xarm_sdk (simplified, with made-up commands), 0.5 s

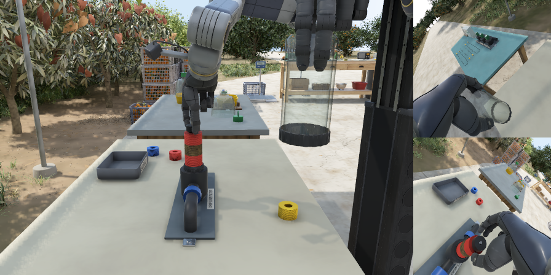R 514 4 192, 0 0 -100, -12 -99 0, 43, tips 15 18 124, 23 76 125, 6 75 125, -10 40 66, -22 39 59. L 481 380 356, 0 0 -100, -54 -84 0, 50, tips 14 -14 125, 24 -78 125, 6 -78 125, -10 -43 56, -22 -41 51. Base. Camera 717 707 369, -31 -91 -27, -95 32 -1
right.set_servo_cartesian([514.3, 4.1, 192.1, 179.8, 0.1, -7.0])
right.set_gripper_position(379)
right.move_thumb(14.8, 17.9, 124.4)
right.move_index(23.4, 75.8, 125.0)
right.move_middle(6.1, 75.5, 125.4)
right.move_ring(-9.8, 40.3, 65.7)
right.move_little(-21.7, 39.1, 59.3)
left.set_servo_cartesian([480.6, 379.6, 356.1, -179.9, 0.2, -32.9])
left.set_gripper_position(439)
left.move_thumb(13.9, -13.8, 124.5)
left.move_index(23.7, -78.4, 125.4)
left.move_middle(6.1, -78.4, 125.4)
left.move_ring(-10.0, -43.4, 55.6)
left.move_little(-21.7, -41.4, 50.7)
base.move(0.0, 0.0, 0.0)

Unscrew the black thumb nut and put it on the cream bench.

right.set_servo_cartesian([513.3, 5.8, 191.5, 179.7, 0.1, -6.0])
right.set_gripper_position(258)
right.move_thumb(14.9, 25.3, 124.4)
right.move_index(23.4, 69.5, 125.0)
right.move_middle(6.0, 67.2, 125.4)
right.move_ring(-9.9, 40.7, 65.7)
right.move_little(-21.4, 39.5, 59.3)
left.set_servo_cartesian([480.4, 379.8, 356.2, -180.0, 0.2, -32.9])
left.set_gripper_position(306)
left.move_thumb(20.9, -63.8, 104.5)
left.move_index(20.7, -49.7, 117.5)
left.move_middle(5.1, -51.5, 116.0)
left.move_ring(-10.3, -42.8, 55.6)
left.move_little(-21.3, -41.4, 50.7)
base.move(-0.1, 0.1, 0.0)
